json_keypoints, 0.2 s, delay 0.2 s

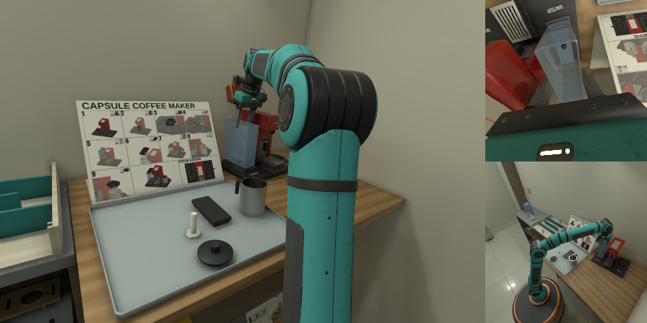R 707 -425 1057, 21 -1 -98, 2 100 0, 55. Camera 28 239 1250, 66 -67 -34, -68 -73 9
{"arm": {"points": [682.3, -424.0, 1174.9, 706.5, -462.4, 1057.6, 707.8, -387.0, 1057.4]}}

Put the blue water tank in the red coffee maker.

{"arm": {"points": [681.7, -424.1, 1163.1, 706.0, -457.4, 1045.8, 707.1, -391.9, 1045.7]}}
